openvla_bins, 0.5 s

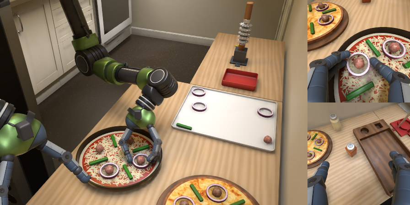R -183 162 488, 43 90 0, -68 33 -65, 126, tips 0 -75 146, 12 74 147, -12 74 147. L -38 160 831, 2 97 -25, -99 5 13, 45, tips 0 32 145, 12 -26 146, -12 -34 147. Base. Camera 1439, 0 -82 -57

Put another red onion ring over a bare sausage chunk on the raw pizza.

128 128 128 128 128 128 255 128 128 128 128 128 128 128 128 128 137 101 124 130 114 116 122 128 133 128 128 120 129 128 125 128 128 128 128
